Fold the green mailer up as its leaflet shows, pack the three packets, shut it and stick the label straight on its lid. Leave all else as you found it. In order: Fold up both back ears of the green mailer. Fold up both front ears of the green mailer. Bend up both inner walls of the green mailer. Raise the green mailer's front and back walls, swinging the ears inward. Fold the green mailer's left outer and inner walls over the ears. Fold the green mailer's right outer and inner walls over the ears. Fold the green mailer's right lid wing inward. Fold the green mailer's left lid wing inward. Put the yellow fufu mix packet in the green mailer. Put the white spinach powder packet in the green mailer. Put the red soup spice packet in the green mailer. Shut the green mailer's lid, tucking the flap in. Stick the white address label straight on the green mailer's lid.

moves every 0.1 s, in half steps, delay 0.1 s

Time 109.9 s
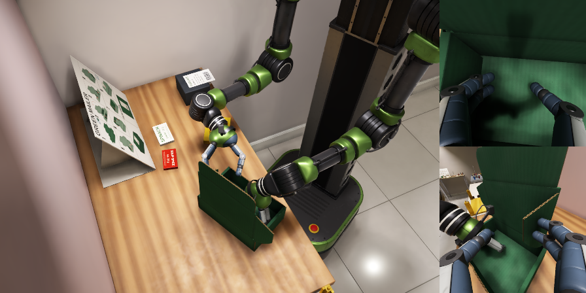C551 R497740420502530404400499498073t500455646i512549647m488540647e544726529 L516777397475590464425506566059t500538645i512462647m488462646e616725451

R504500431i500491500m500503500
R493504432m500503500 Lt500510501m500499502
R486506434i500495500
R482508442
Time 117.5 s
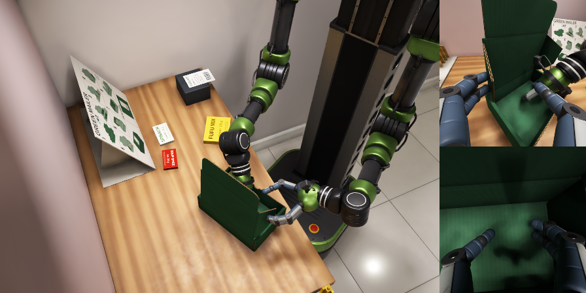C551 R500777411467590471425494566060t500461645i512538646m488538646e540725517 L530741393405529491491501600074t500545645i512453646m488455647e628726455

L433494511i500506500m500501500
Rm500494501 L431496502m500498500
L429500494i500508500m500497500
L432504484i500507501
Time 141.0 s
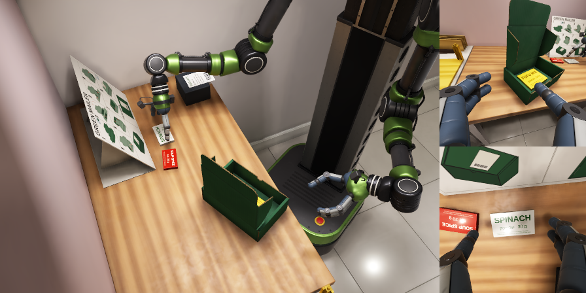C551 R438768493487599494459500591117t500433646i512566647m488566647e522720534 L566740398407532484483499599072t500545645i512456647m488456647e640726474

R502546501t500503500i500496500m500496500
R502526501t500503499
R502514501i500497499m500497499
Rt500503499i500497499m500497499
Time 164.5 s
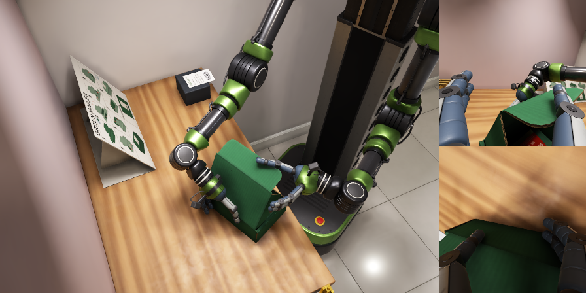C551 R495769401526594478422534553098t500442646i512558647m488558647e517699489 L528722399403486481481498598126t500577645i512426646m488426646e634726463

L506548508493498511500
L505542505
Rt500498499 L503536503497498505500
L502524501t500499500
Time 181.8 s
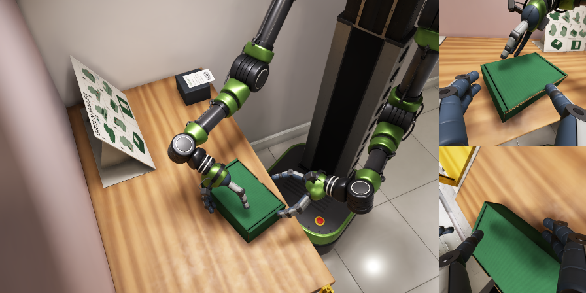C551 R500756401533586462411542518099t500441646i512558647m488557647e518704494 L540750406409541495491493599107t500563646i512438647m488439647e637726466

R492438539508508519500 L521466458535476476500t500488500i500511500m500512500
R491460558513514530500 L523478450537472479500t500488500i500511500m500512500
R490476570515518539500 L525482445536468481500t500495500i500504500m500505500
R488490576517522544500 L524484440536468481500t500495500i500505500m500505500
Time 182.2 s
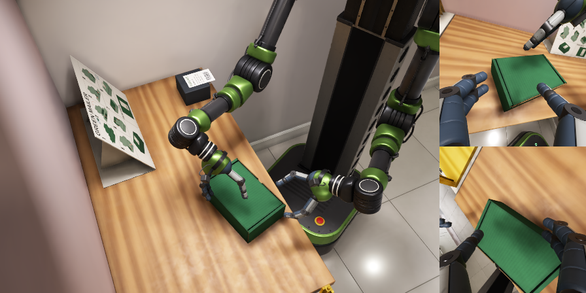C551 R498747407522591464408532523099t500441646i512558647m488557647e522708498 L543745399416554493477477595079t500548646i512451647m488453647e636726463

R488496576517522544500 L525488438536466481500t500499500i500501500m500501500
R488498569516520540500 L525488436536466481500t500491500i500507500m500507500
R491498558514516535500 L525488436536468481500t500499500i500503500m500501500
R494498540508512523500 L523490444531470483500t500492500i500506500m500506500
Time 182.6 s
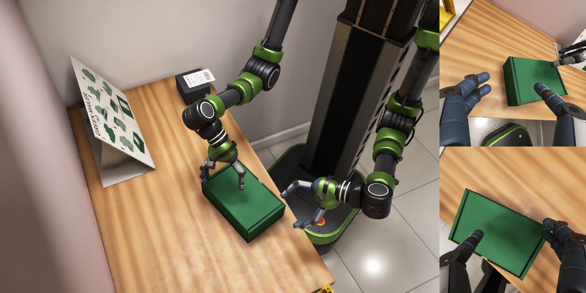C551 R496747418498596471407508535099t500441646i512558647m488557647e530716507 L547743390424564491458463583069t500543646i512455647m488457647e634726458

L519490453526476486500t500503500i500500499m500498500
L514494471517484490500t500503500i500499500m500498500
hold
L503498495
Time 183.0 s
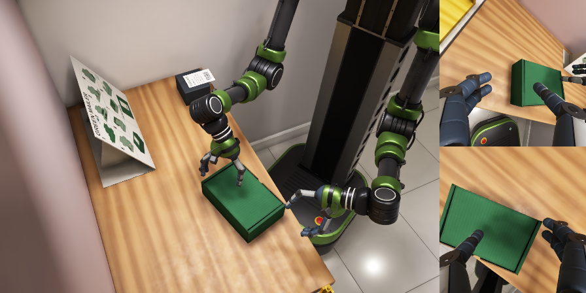C551 R495747422490596474408500539099t500441646i512558647m488557647e533718511 L550742383430570491447456572069t500543646i512457646m488457647e632725454

hold
hold
hold
B498501496
B492503485
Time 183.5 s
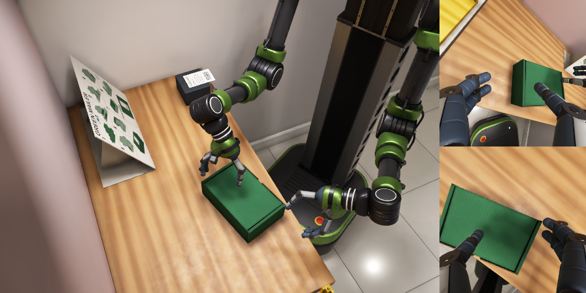C551 R495747422489596475408500539099t500441646i512558647m488557647e533718511 L550742382431571491445455571072t500545646i512456647m488456647e632725453

B484507469
B476510454
B470513441
R505496505 B466515432
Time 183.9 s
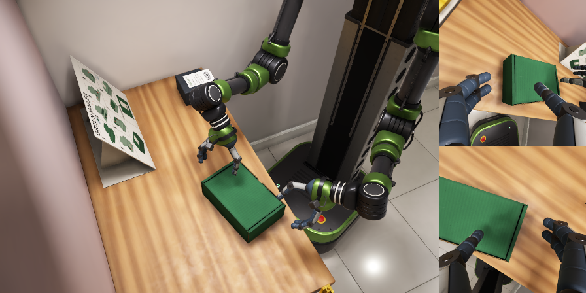C551 R493747434488596476412500547099t500441646i512558647m488557647e538718520 L544743390430572497451455575072t500545646i512456647m488456647e633725454

B464517428
B464517428
B466516432
B470514440
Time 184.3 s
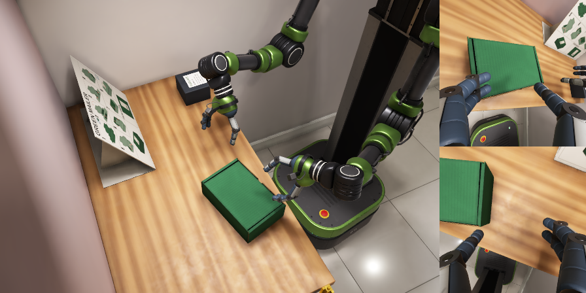C551 R493747470482596479424500565099t500441646i512558647m488557647e554718541 L534742415431571513469456584072t500545646i512456647m488456647e633725458

B476511452
B483507466
B492503483
hold
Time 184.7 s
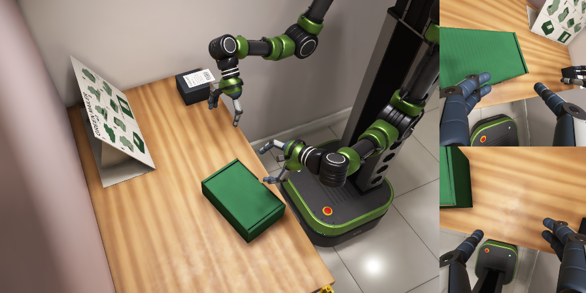C551 R497747490479596481433500575099t500441646i512558647m488557647e568718553 L530742430433571521480455587072t500545646i512456647m488456647e634725459

hold
hold
hold
hold
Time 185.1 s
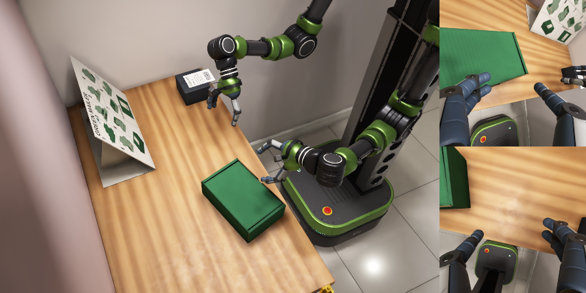C551 R496747489480596481433500575099t500441646i512558647m488557647e569718554 L529743430433572521480455587072t500545646i512456647m488456647e634725459

hold
hold
hold
hold
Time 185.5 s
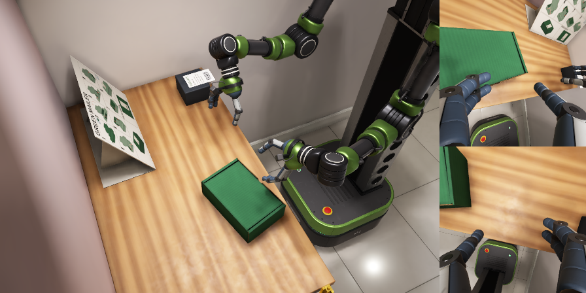C551 R497747490479596481433500575099t500441646i512558647m488557647e569718554 L530742430433571521480455587072t500545646i512456647m488456647e634725460

hold
hold
R500498516502496507500i500499500 L493498494503498497500
R496498532504490516500t500509500i500491500m500491500 L486500484504494493500
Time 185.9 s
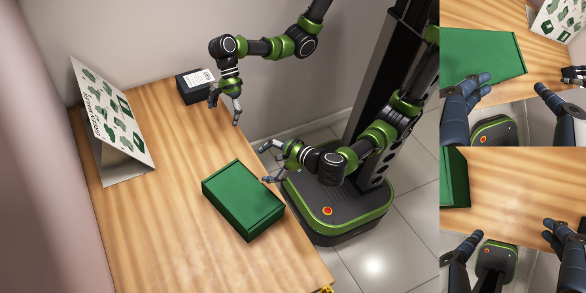C551 R497747490480596481433500575099t500441646i512558647m488557647e569718554 L530742430433571521480455587072t500545646i512456647m488456647e634725460

R491500551507484527500t500511500i500489500m500490500 L473502470507490487500
R487500565510478534500t500511500i500489500m500490500 L465504462510488484500
R484502575513474538500t500511500i500488500m500489500 L460504456513486483500
R483500578512474540500t500511500i500488500m500489500 L456504455513486483500
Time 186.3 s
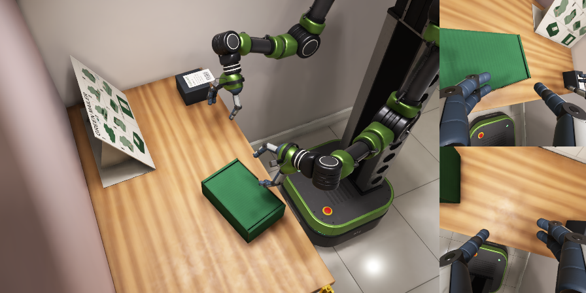C551 R495747497468593483428488569077t500452646i512547647m488547647e572720556 L526743426437575522473453584072t500545646i512456647m488456647e630723456

R485500579514472541500t500511500i500488500m500489500 L456504453513484481500
R485500581514474541500t500512500i500488500m500488500 L456504453513484481500
R485502581514474541500t500512500i500488500m500488500 L456504453513484481500
R487502581512474540500t500513500i500488500m500487500 L456504453513486481500
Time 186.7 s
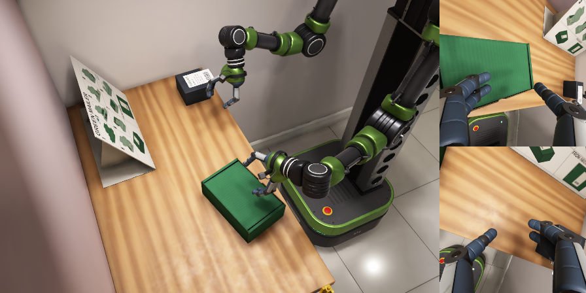C551 R492747509451586483424468556049t500466646i512532647m488533647e579723562 L519744418443579523462450578072t500545646i512456647m488456647e623720450

R489502580512474540500t500503499i500498499m500497499 L456504453511486480500
R491500580512472540500t500507498i500495499m500495499 L456502455511486480500
R493500581514472541500t500502499i500499499m500498499 L461502461511486482500
R496500586516472540500t500505499i500496499m500495499 L467502467510488486500
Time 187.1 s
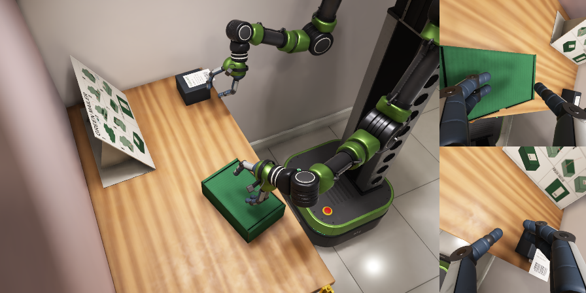C551 R489747521437575480426449543032t500476645i512524646m488525646e587725567 L512745411450583524451450571072t500545646i512456647m488456647e615715443

R498502593520470534500t500507499i500495499m500494499 L481500478
R501502598525468531500t500508498i500494499m500494499
R504500600526466528500t500498501i500502501m500501501
R506500603528466526500t500496502i500501501m500501501
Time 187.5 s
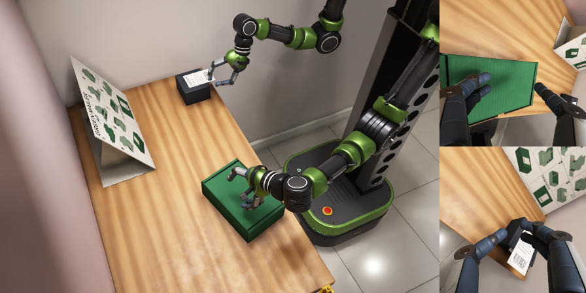C551 R488747535427564476431432525019t500483644i512519645m488519645e596726571 L509746408453585525446450567072t500545646i512456647m488456647e610711438

R510500604529466524500
R512502604529466524500
R514500605529466524500
R515502601529468524500
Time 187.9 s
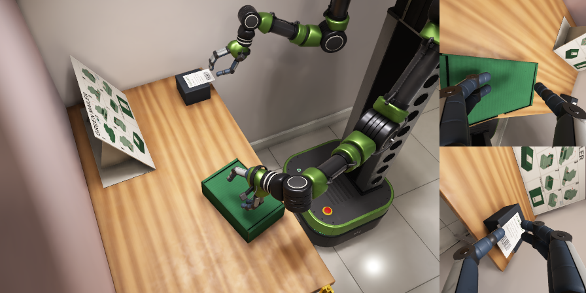C551 R489747550424558471439421502026t500478646i512521646m488521646e603727573 L509746407453585525446450567072t500545646i512456647m488456647e610711438

R513500592525470523500
R513500576522476518500
R509500552515484512500
hold
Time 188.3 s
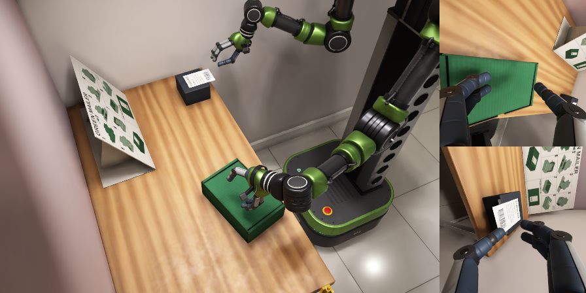C551 R491747564423554466449416482026t500478646i512521646m488521646e608726573 L509746408453585525446450567072t500545646i512456647m488456647e610711438

hold
hold
hold
hold
R502512499496500509500t500502499m500499500
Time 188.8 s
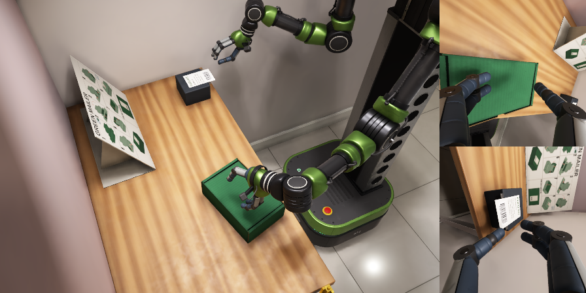C551 R492748566422553466451415479026t500478646i512521646m488521646e609726572 L508746407453585525446450567072t500545646i512456647m488456647e609711438

R503530497493498517500t500506498i500497499m500496499
R502552492488498528500t500502499i500499500m500499500
R503564490484498535500t500504499i500497499m500497499
R497572487482500537500t500498501i500499501m500500501
